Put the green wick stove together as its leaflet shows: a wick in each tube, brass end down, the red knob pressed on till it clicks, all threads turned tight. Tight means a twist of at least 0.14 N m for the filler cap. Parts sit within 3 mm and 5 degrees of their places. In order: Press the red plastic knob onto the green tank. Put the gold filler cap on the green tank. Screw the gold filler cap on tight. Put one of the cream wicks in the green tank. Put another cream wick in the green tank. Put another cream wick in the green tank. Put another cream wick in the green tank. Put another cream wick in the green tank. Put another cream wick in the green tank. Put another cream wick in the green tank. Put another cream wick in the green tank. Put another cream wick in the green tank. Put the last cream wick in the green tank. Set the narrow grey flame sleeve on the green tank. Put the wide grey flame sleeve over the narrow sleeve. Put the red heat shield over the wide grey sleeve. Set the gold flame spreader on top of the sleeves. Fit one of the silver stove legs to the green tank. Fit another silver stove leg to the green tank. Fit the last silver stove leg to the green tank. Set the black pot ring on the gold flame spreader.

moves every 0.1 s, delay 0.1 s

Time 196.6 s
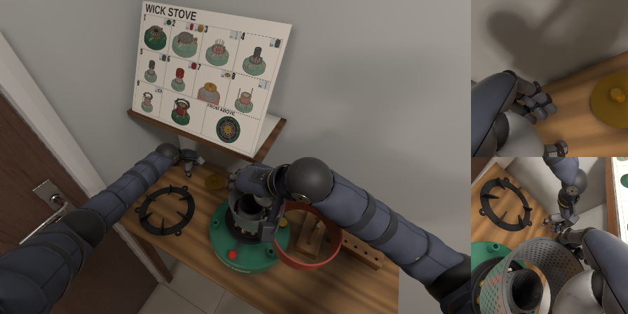C546 R511615325510597520417497556096t516477618i522613620m504611624r488607622l472604603e595602275 L454670397500600500479500402034t515478624i521429625m504429625r488428622l472426609e419605300

R527506475496499501500
R528511476496499501500
R529517479496500500500
R528521482496500500500
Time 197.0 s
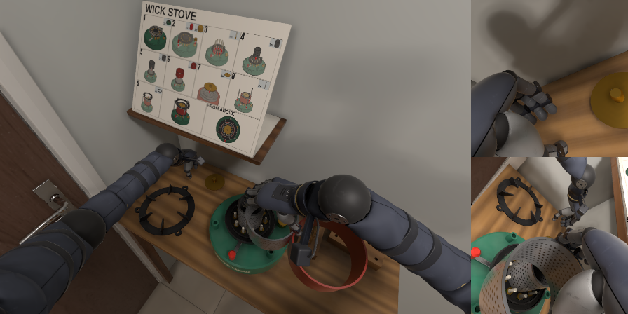C546 R522619315507599516416497555096t517477618i522612620m504611624r488607622l472604603e608601262 L454670397500600500479500402034t515478624i521429625m504429625r488428622l472426609e419605301

R527525483496499501500
R526527484496499501500
R524528485496499500500
R523528485496499500500
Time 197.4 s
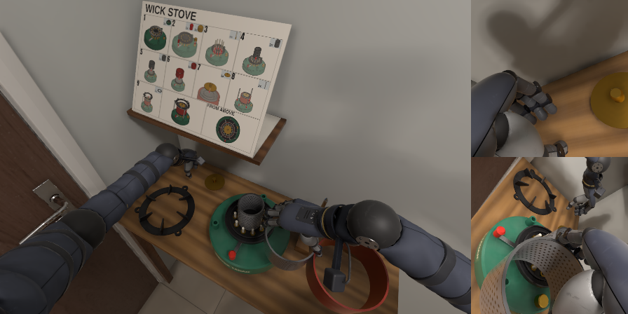C546 R533630308505599510416499554096t517477618i522612620m504611624r488607622l472604603e618599247 L454670397500600500479500402034t515478624i521429625m504429625r488428622l472426609e419605301

R521529484496500501500
R520530483496500501500
R518531481496499501500
R517530481497499500500
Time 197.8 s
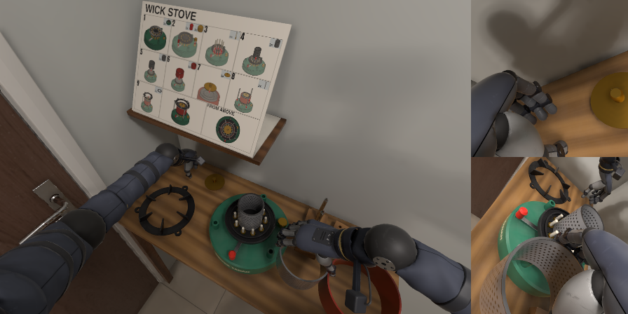C546 R543645299503600505415500553096t516477618i522612620m504611624r488607622l472604603e624595235 L454670397500600500479500402034t515478624i521429625m504429625r488428622l472426609e419605301

R513529482497500500500
R509529485497500500500
R505526489
R504522493498499500500
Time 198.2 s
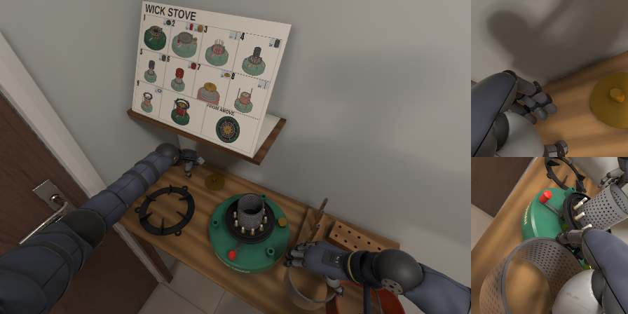C546 R547656293502600502415501553096t516477618i522612620m504611624r488607622l472604603e625593228 L454670397500600500479500402034t515478624i521429625m504429625r488428622l472426609e419605301

R502519496i498480506r501491502
R500516498
R499512500
R500510500
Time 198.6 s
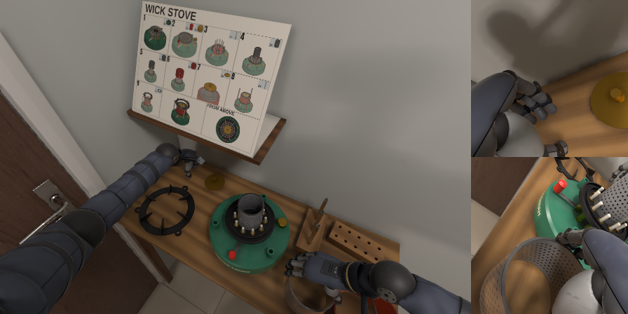C546 R548664292501600500415501552096t516477618i522613620m504611624r488607622l472604603e624595228 L454670397500600500479500402034t515478624i521429625m504429625r488428622l472426609e419605300

R500509500
R500509499
R500508499
R500506500
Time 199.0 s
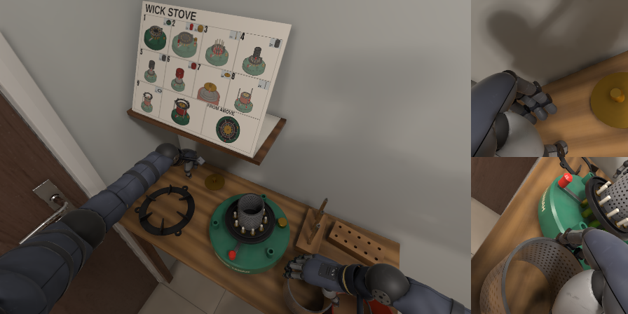C546 R548669292501600500415501552096t516477618i522613620m504611624r488607622l472604603e623597228 L454670397500600500479500402034t515478624i521429625m504429625r488428622l472426609e419605301

R500503500
R500502500
hold
hold
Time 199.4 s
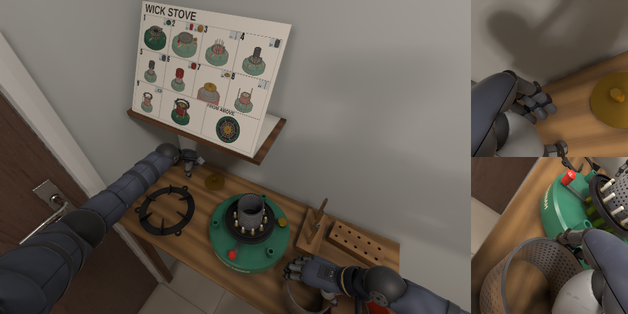C546 R548670292501600501415500552096t516477618i522613620m504611624r488607622l472604603e623597228 L454670397500600500479500402034t515478624i521429625m504429625r488428622l472426609e419605301

R500499500
hold
hold
hold
R500500500500500500500i499482505m502486502r501493502
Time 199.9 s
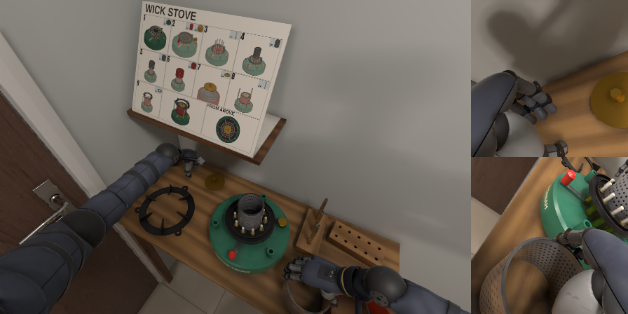C546 R548670292501600500415501552096t516477618i521613620m504611624r488607622l472604603e623597228 L454670397500600500479500402034t515478624i521429625m504429625r488428622l472426609e419605301

Rt498506502i500493502m501494501r500497501
R500500500t500499500i500501500m500501500r500501500
Rt500498499i500502499m500502499r500502499l500502499
Rt500498498i500502499m500503498r500503498l500504498
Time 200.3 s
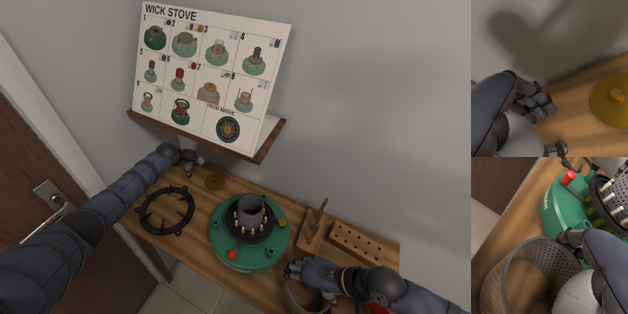C546 R548670292501600501415500552096t517475617i522615619m504612624r488608622l472604602e623597228 L454670397500600500479500402034t515478624i521429625m504429625r488428622l472426609e419605301

Rt501497497i499503498m500503497r500504497l500505497
Rt503493494i499509493m500511492r500509493l500511492
Rt498493493i499510491m500511491r500512491l499514488
Rt497496496i500506495r500510493
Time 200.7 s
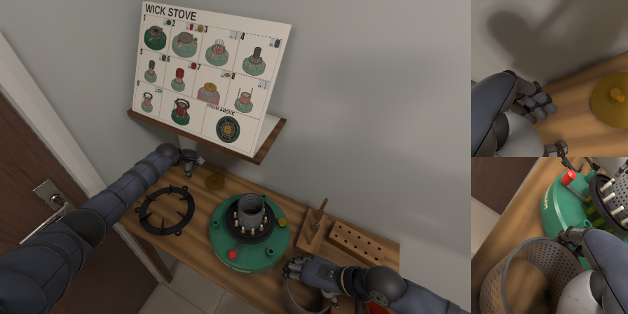C546 R548670292501600500415501552096t518468611i521623613m504622616r488617614l472615594e623597228 L454670397500600500479500402034t515478624i521429625m504429625r488428622l472426609e419605301

Rt497500499r500509494l499506494
Rt499502501r500505497
R500495500l500501499
R500489500
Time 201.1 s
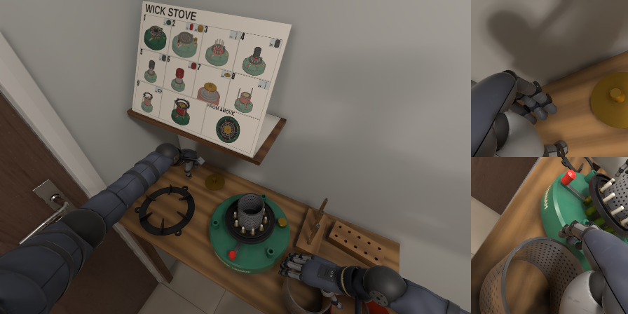C546 R548670292501600500415501552096t515468610i521625611m504625613r488626609l471621589e623597228 L454670397500600500479500402034t515478624i521429625m504429625r488428622l472426609e419605301

R501486500500502500500
R501487499500505500500
R500490499500510500500
R499494500500514500500
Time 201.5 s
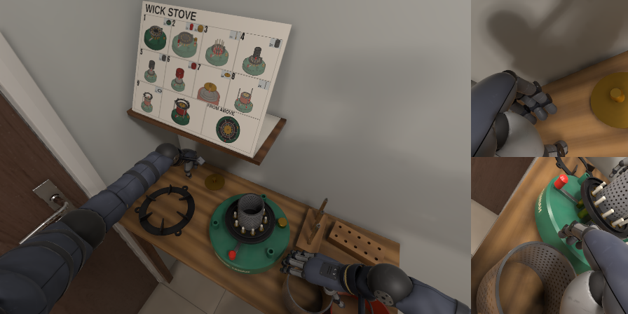C546 R548664292501600501418500557096t515468611i521625611m504625613r488626609l471621588e624596226 L454670397500600500479500402034t515478624i521429625m504429625r488428622l472426609e419605301

R499497500500517500500
R500498500500518500500
R500498500500518500500
R500498500500519500500
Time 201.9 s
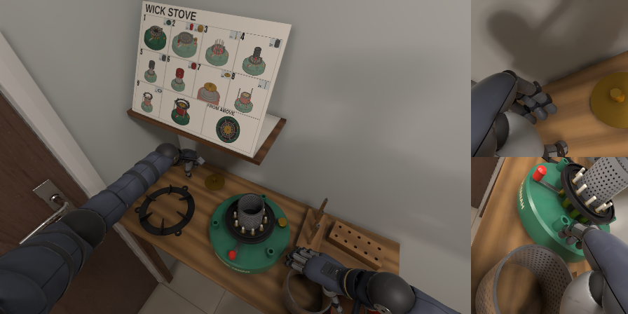C546 R548663292501600500434500575096t515468611i521625611m504625613r488626609l471621588e621600220 L454670397500600500479500402034t515478624i521429625m504429625r488428622l472426609e419605301

R500498500500519500500
R500499500500519500500
R500499500500519500500
R500499500500519500500
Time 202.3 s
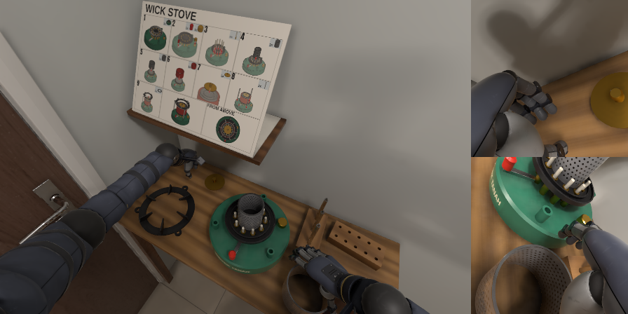C546 R548662292500600500458500591096t515468611i521625611m504625613r488626609l471621588e615606213 L454670397500600500479500402034t515478624i521429625m504429625r488428622l472426609e419605301

R500499500500517500500
R499499500500514500500
R500499500500512499500
R500500500500510499500
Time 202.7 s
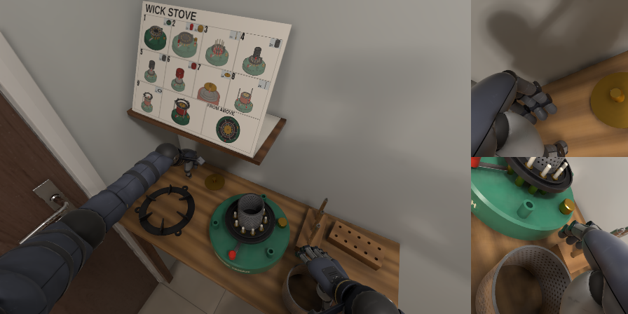C546 R548662292500600500481500598096t515468611i521625611m504625613r488626609l471621588e607612209 L454670397500600500479500402034t515478624i521429625m504429625r488428622l472426609e419605301

R500500500500506500500
hold
hold
R499509499
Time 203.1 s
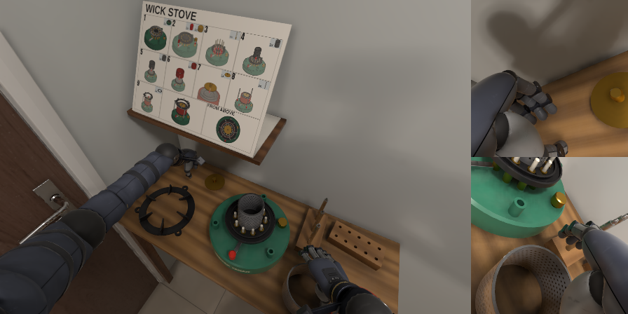C546 R548661292500600500488500599096t515468611i521625611m504625613r488626609l471621588e605613208 L454670397500600500479500402034t515478624i521429625m504429625r488428622l472426609e419605301

R498517499
R499521499
R500520500
R500513500
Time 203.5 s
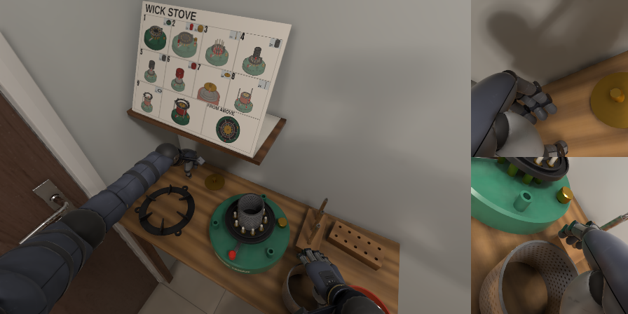C546 R548668292500600500488500599096t515468611i521625611m504625613r488626609l471621588e603615206 L454670397500600500479500402034t515478624i521429625m504429625r488428622l472426609e419605301

hold
hold
hold
Rt500504503i500493505m500495504r500495504l501495505
hold
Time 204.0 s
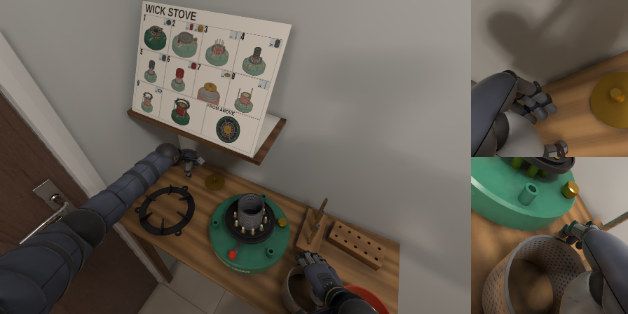C546 R548671292500600500488500599096t515469611i521624613m504624614r488625610l471620589e603615206 L454670397500600500479500402034t515478624i521429625m504429625r488428622l472426609e419605301

Rt500504503i500494505m500495504r500494504l501495504
Ri500495504m500495504r500494504l500496504
Rt500502502i500494504m500495504l500496503
Rt500502502i500498501m500494504r500496503l500497503
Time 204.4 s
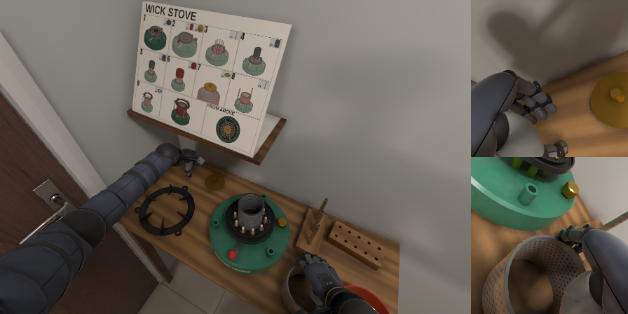C546 R548670292500600500488500599096t515473615i521617618m504617620r488617616l472613596e603615206 L454670397500600500479500402034t515478624i521429625m504429625r488428622l472426609e419605301

Rt500503502m500494503r500495503l500495504
Rt500498498m500494503r500495503l500495504
Rm500494503r500495503
Rt500510504i500492503m500497500r500495503l500496503
